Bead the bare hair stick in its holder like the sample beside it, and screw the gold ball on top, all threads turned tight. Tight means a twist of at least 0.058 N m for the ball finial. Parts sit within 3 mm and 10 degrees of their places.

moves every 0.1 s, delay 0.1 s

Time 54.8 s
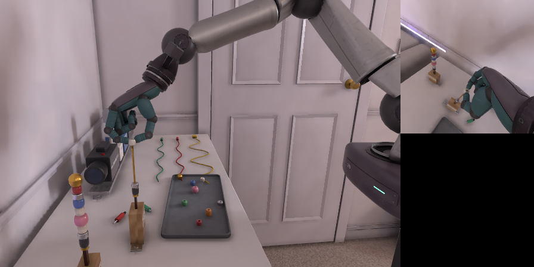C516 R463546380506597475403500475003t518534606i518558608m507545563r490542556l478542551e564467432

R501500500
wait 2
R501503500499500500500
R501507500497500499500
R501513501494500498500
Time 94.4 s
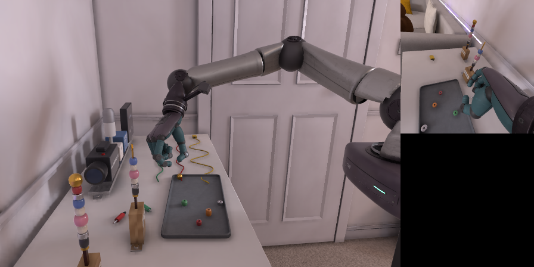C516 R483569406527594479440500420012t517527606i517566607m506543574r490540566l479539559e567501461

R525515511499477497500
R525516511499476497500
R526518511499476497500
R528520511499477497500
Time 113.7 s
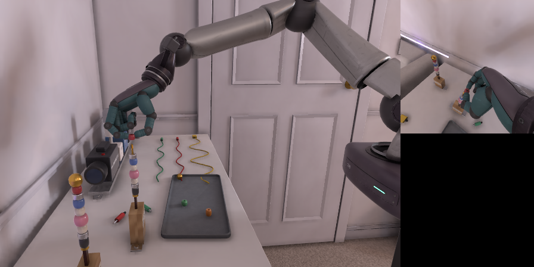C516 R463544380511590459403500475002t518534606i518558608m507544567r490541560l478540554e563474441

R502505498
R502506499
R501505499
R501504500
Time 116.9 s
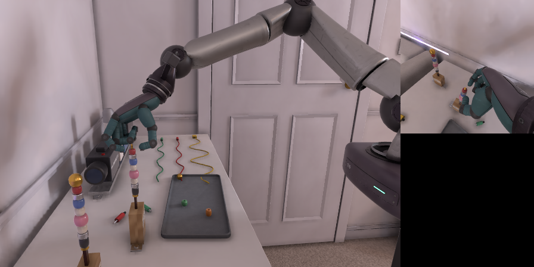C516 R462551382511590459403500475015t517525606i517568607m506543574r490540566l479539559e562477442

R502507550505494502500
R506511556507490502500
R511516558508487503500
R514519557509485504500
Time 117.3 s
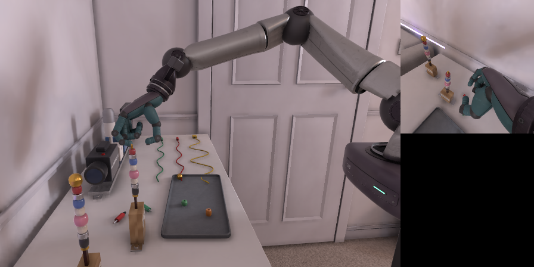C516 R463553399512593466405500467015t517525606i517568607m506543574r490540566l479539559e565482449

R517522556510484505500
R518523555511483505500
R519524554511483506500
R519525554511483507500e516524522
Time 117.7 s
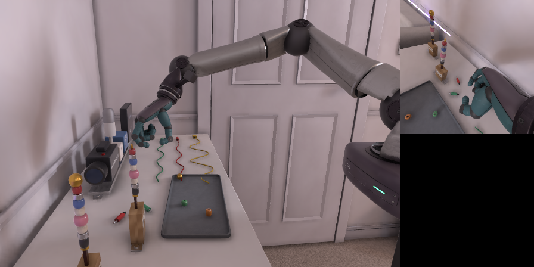C516 R469561419512597479414500450015t517525606i517568607m506543574r490540566l479539559e569489457

R520527553510483507500
R521528552509483507500
R520531550508485507500
R520533547507486507500
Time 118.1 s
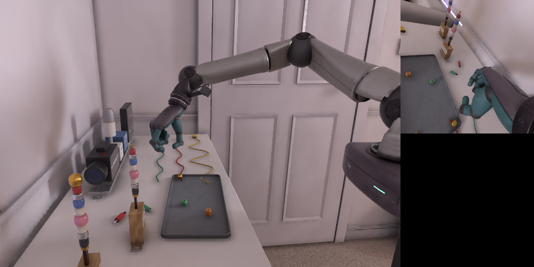C516 R476571438506600493425500433015t517525606i517568607m506543574r490540566l479539559e576498465

R517534541506489505500
R514534534504492504500
R510532522
R507529513501498501500
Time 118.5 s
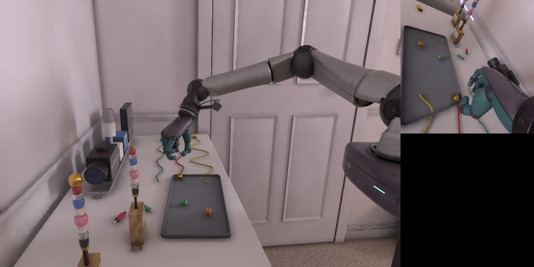C516 R481583453501600499435500424015t517525606i517568607m506543574r490540566l479539559e581507470

R504521506
R502514502e500511502
Re500506501
hold
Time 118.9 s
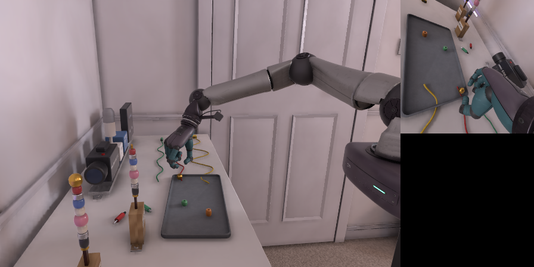C516 R482591455500600500435500424015t517525606i517568607m506543574r490540566l479539559e581512471

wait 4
R500499498
hold
hold
hold
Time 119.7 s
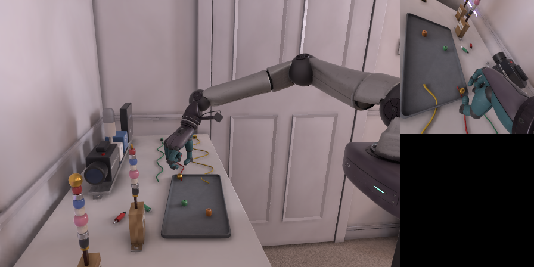C516 R482591455500600500435500424015t517525606i517568607m506543574r490540566l479539559e581513471

R500502497
R498506495
R497512494
R496516494
R497516496
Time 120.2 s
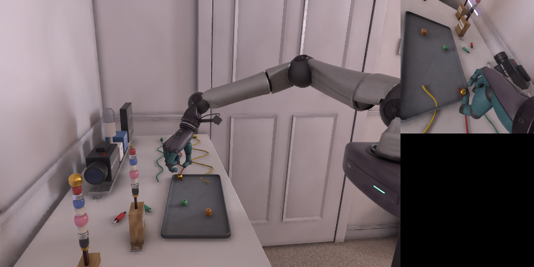C516 R481594454500600500435500424015t517525606i517568607m506543574r490540566l479539559e580514471

R499514497
R500510498
R501506498
hold
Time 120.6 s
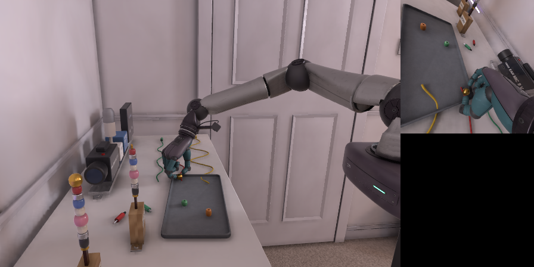C516 R480599453500600500435500424015t517525606i517568607m506543574r490540566l479539559e578517471

R501500499
hold
Rt501505500i500495500
hold
Ri500495500
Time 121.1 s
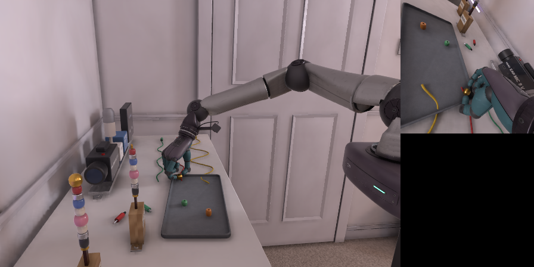C516 R480599453500600500435500424011t517529606i517565608m506543574r490540566l479539559e578517471

Ri500495500
Rt500501500i501495500m500500501
Rt500497500i501495500
Rt500498500i500499500
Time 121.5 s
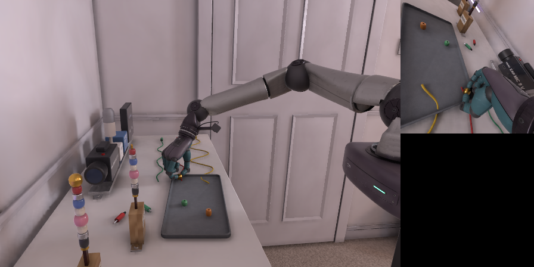C516 R480599453500600500435500424007t518530606i518561608m506543574r490540566l479539559e578517471

Rt500501499i500499499m500500499
Rt500505499i500497498m500500497r500500497l500500498
Rt500507498i501494497
Rm500500497r500500497l501500497
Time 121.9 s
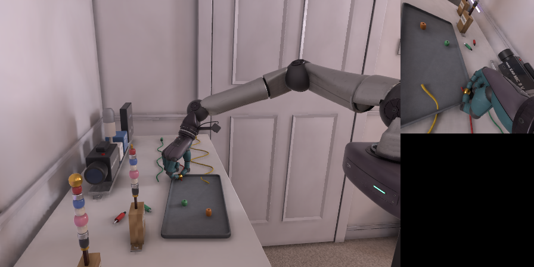C516 R480599453500600500435500424006t518530606i518560607m506543572r490540565l479539558e578517471

Rt500506498i501494498m500500497r500500497
Ri501493497m500500497r500500497l501501498
Rm500500497r500500497l500500498
Rt501505497m500500497r500500497l500500498
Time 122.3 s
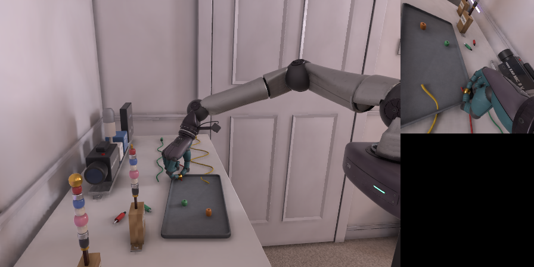C516 R480599453500600500435500424005t517531607i518560608m506543569r490540561l479540556e578517471

hold
R501497499i501493497m500500497r500501497l500501498
R501490499
R500478496
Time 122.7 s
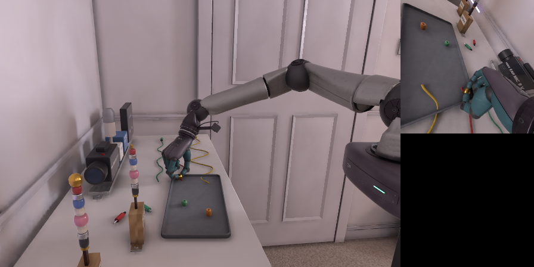C516 R480599453500600500435500424005t518532607i518560608m506543565r491540558l479540553e578517471

R498463489500498501500m500501498r499501499l500501498e501483498
R495454479500495500500
R492448469500492500500
R489448460500489500500m500501499r500502499
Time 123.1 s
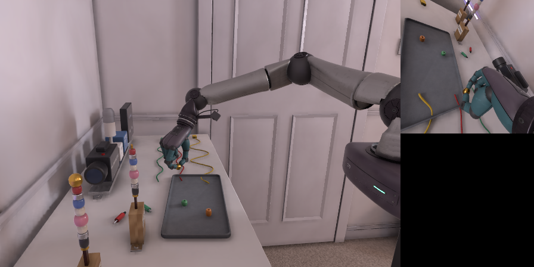C516 R479587449500600500438500422005t518532607i518560608m506544563r490541557l478541551e579512470

R488450454500487500500
R487453451500486500500
R486454449500485500500
R486456448500484500500e471487478
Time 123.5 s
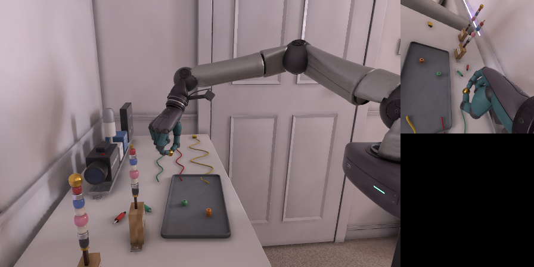C516 R474570433500600500450500413006t518532607i518560608m506545562r490543556l478541551e573503465

R486458446500483500500e469490476
R485460445500484500500e469492474
R485462444500484500500
R485464444500485500500
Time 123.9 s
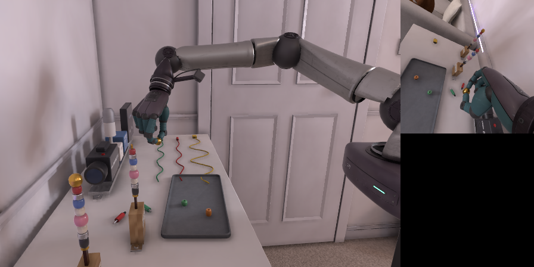C516 R469555415500600500468500405006t518532607i518560608m506545562r490543556l478541551e562498457

R485466442500486500500
R485471443500489500500
R485477445500491500500
R487484452500494500500
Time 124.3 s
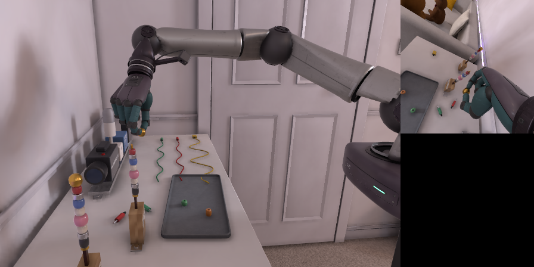C516 R463544395500600500484500401006t518532607i518560608m506545562r490543556l478541551e551495445

R489492459
R492497469
R495500479e490505488
R498500488
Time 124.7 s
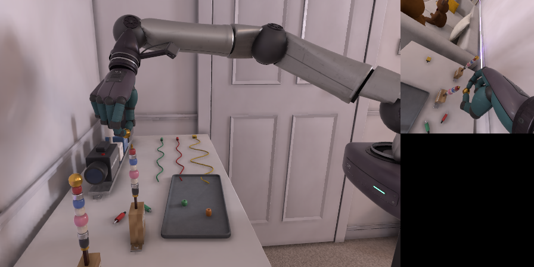C516 R459541382500600500488500401006t518532607i518560608m506545562r490543556l478541551e543495435

hold
R501499498
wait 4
R501500502
hold
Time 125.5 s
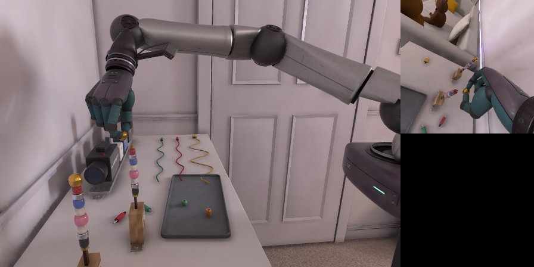C516 R458542379500600500488500401006t518532607i518560608m506545562r490543556l478541551e542496434

hold
hold
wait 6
R504499500
R507499499
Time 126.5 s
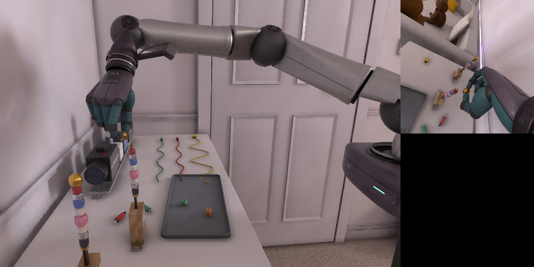C516 R458542380500600500488500401006t518532607i518560608m506545562r490543556l478541551e542496434

R511499499
R513500499
R511502500
R508504500
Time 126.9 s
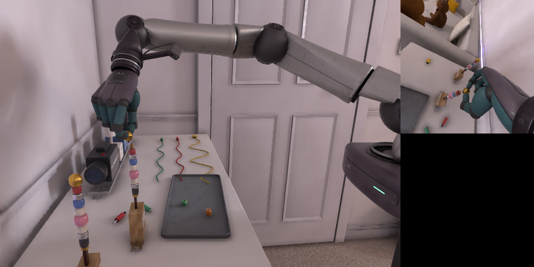C516 R461542379500600500488500401006t518532607i518560608m506545562r490543556l478541551e544494436

R504505500
R502506500
R501506500
R501505500500499500500
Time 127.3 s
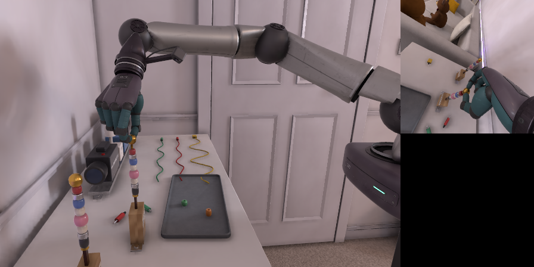C516 R462544379500600500488500401006t518532607i518560608m506545562r490543556l478541551e545494438

hold
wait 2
R502500500
R502501500
R502502500
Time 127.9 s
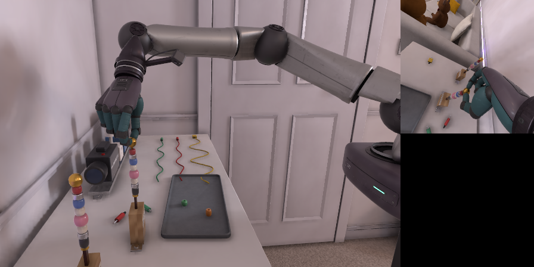C516 R462545379500600500489500401006t518532607i518560608m506545562r490543556l478541551e545495438

R501502500t499505497
hold
R501501500500502500500
R501501501500511500500
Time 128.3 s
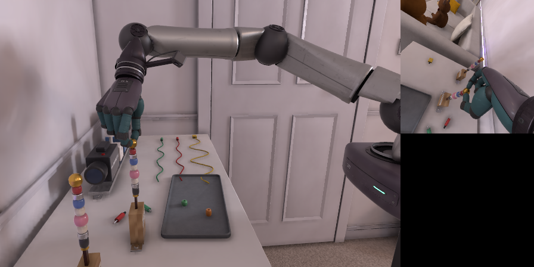C516 R463546379500600500489500401006t517532607i518560608m506545562r490543556l478541551e545495438

R501500501500523500500
R501500502500541500500e530468513
R501500502500555501500
R502501502500563501500
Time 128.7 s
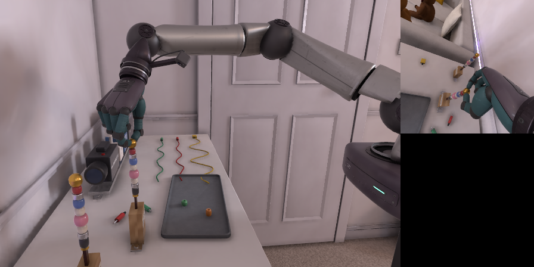C516 R462546380500600500466500406006t517532607i518560608m506545562r490543556l478541551e550490441

R503501502500565501500
R503502501500563500500
R503502502500560501500
R503501502500558501500e516454410
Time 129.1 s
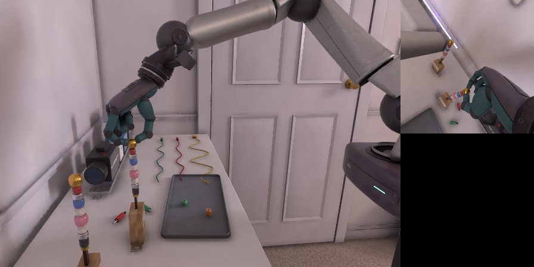C516 R463546380501600500411501454006t517532606i518561608m506545562r490543556l478541551e562466428

R503500503500558501500
R503499502500559501500
R503499501501562501500e493498437
R503499500502565501500
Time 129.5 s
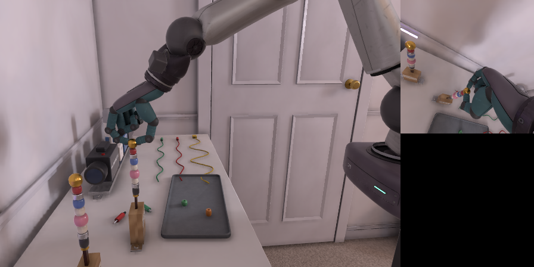C516 R464546380501600499402501521006t517532606i518561608m506545562r490543556l478541551e566453400

R503499500502568501500
R503499500501569501500
R503499499501569500500
R503499498501569500500e455545471
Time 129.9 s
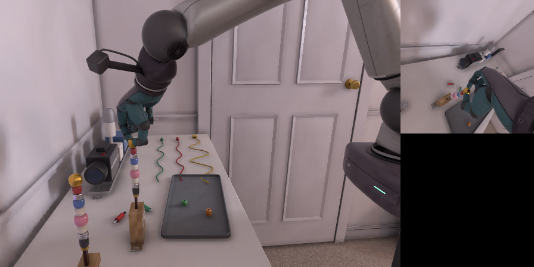C516 R464546381500600499446501584006t517532606i518561608m506545562r490543556l478541551e559458383

R503499497501569499500
R503499497500564499500
R503499498500544499500
hold
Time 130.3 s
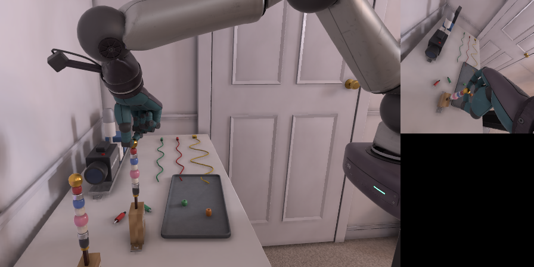C516 R464546380499600500524500597006t517532607i518560608m506545562r490543556l478541551e544473375

hold
hold
hold
Rt500503498i501495498
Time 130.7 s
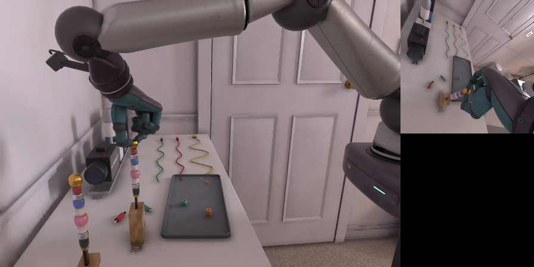C516 R465546379500600500542500591006t517532607i518560608m506545562r490543556l478541551e540479374

Rt500501499i500498499
R501500501t500499500i500501500
R500500501500498500500t500496500i500504500
R501501501500492500500t499494500i499507500m500500501
R501501501500483500500t500493501i499507500m500499505r500498503l501498502
R501500502500466500500t500497500i499504500m500499506r500498507l500498505
R501499503500451500500t501500500m500500506r500499505l500499504e532460512
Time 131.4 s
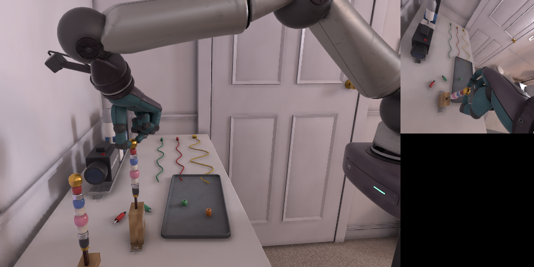C516 R464547379500600500534500594014t516526607i517567608m506545564r490542556l478541551e542477374

R501499503500440500500m500500506r500500503l500499503
R501499502500435501500m500500505r500500502l500501503
R500499502500433501500m500499504
R500499501500432500500r500500502l500501503
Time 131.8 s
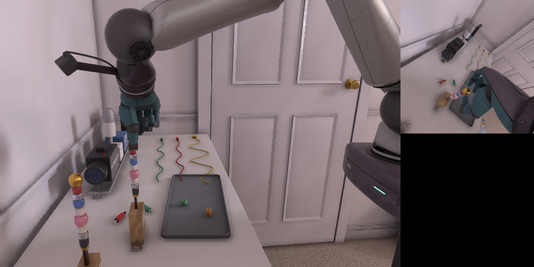C516 R464547380500600500471500596015t517526607i517568608m506544572r490541562l478539556e554462379

R500499502500432500500r500500502e530477543
R500499501499433500500m500500501r500500502
R500499501499437501500l501499501
R499499501499441501500r500499501
